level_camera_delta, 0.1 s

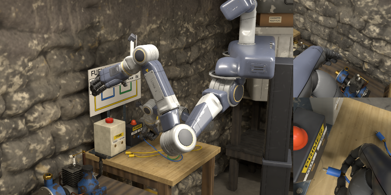R -23 858 2122, -49 87 -3, 61 37 70, 0, tips 17 35 106, 19 54 107, 7 45 63, -10 43 56, -22 41 52. L -139 391 1511, -11 70 70, 98 -4 19, 96, tips 15 12 123, 21 -106 124, 4 -106 125, -13 -107 122, -28 -104 102. Base. Camera 907, 0 28 96, 100 0 0

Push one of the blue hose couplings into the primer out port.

R500500500500500500500t501504499i500497499m500500500r500500500l500500500 L500500500 B500500500
